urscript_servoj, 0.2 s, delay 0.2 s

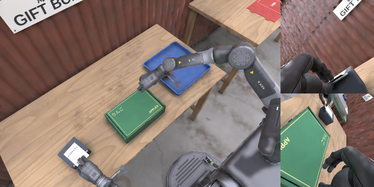R joints 126 0 -147 71 13 24 87, 613 51 958, 37 3 -93, 8 100 6, 30, tips 15 24 124, 24 70 125, 6 69 125, -10 40 66, -21 39 59. L joints -2 33 23 97 44 -7 -11, 524 536 883, 82 21 -53, -51 -13 -85, 0, tips 15 -41 124, 23 -53 125, 6 -53 126, -9 -41 57, -21 -40 52. Torso joints 247. Camera 177 418 1855, 41 -31 -86, -64 -77 -2
servoj([2.1913, 0.0072, -2.5610, 1.2349, 0.2329, 0.4174, 1.5181]) # right
rq_move(176) # right
set_thumb([0.015, 0.024, 0.124]) # right
set_index([0.024, 0.070, 0.125]) # right
set_middle([0.006, 0.069, 0.125]) # right
set_ring([-0.010, 0.040, 0.066]) # right
set_little([-0.021, 0.039, 0.059]) # right
servoj([-0.0376, 0.5705, 0.4027, 1.7001, 0.7747, -0.1187, -0.1901]) # left
rq_move(255) # left
set_thumb([0.015, -0.041, 0.124]) # left
set_index([0.023, -0.053, 0.125]) # left
set_middle([0.006, -0.053, 0.126]) # left
set_ring([-0.009, -0.041, 0.057]) # left
set_little([-0.021, -0.040, 0.052]) # left
set_torso([0.247])

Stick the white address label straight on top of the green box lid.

servoj([2.1917, 0.0083, -2.5604, 1.2365, 0.2333, 0.4163, 1.5169]) # right
set_thumb([0.015, 0.024, 0.125]) # right
set_ring([-0.010, 0.040, 0.067]) # right
servoj([-0.0419, 0.5271, 0.5212, 1.8619, 0.7289, -0.3065, -0.1552]) # left
set_thumb([0.017, -0.053, 0.119]) # left
set_index([0.022, -0.047, 0.123]) # left
set_middle([0.005, -0.044, 0.122]) # left
set_ring([-0.010, -0.043, 0.056]) # left
set_little([-0.021, -0.041, 0.051]) # left
